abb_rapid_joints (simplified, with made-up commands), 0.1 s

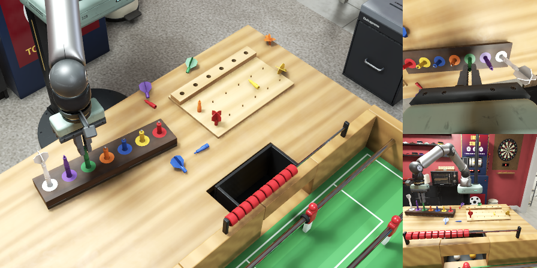R joints 28 51 -5 70 5 60 -25, 591 -335 107, 0 0 -100, -15 -99 0, 7. Torso joints 517. Base. Camera 1377 -716 1130, -47 45 -76, 68 73 1
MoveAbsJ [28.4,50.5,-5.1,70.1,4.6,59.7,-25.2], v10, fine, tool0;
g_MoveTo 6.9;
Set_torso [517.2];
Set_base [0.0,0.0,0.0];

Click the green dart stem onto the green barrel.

MoveAbsJ [28.4,50.9,-5.1,70.2,4.6,59.4,-25.2], v20, fine, tool0;
g_MoveTo 0.0;
Set_base [0.0,-0.2,0.0];
